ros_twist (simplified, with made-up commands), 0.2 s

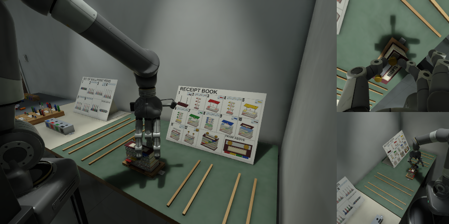R 273 -320 127, -2 0 -100, -100 -7 2, 25, tips 0 -26 176, 30 97 175, 0 23 177, -30 96 176. Base. Camera -286 -436 449, 93 7 -35, 7 -100 -3

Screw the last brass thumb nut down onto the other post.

twist: {linear: {x: -0.002, y: 0.000, z: 0.001}, angular: {x: 0.00, y: 0.00, z: 1.88}}
gripper: {position: 0.029}
thumb: {thumb_x: 0.000, thumb_y: -0.006, thumb_z: 0.000}
index: {index_x: 0.000, index_y: 0.046, index_z: -0.028}
middle: {middle_x: 0.000, middle_y: 0.008, middle_z: 0.000}
ring: {ring_x: 0.000, ring_y: 0.053, ring_z: -0.034}
cmd_vel: {linear: {x: 0.000, y: 0.000}, angular: {z: 0.00}}
